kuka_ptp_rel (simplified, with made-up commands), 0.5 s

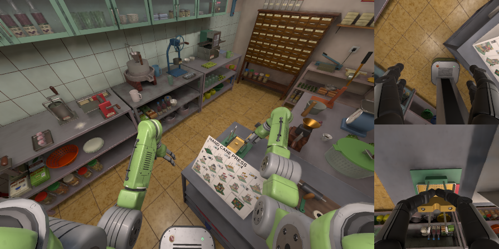R joints 28 29 44 25 51 -115 -122, 617 -422 170, 16 16 -97, -69 72 0, 0, tips 18 -9 145, 18 4 146, -18 46 147, -18 -47 147. L joints -8 -37 95 55 119 149 -143, 435 148 214, 0 0 -100, 0 -100 0, 126, tips 18 74 147, 18 -74 147, -18 -74 147, -18 74 147. Torso joints 806. Base. Camera 115 -1 833, 69 1 -72, 1 -100 0

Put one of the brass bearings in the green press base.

R: PTP_REL {A1 0.81, A2 0.35, A3 -6.72, A4 1.05, A5 -2.13, A6 8.01, A7 -5.87}
R: GRIP(0.1)
